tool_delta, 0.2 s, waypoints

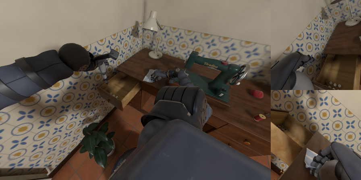R 163 571 602, -36 92 18, -81 -40 42, 0, tips 15 41 124, 21 56 125, 4 56 125, -12 54 122, -28 55 109. L -149 300 374, 8 97 21, 15 20 -97, 96, tips 15 12 123, 21 -106 124, 4 -106 125, -13 -107 122, -28 -104 102. Camera 1348, 0 76 65, 100 0 0

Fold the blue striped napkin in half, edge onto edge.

R500500500500500500520t500487500i500509501m500508501r500510499l500509500 L500500500
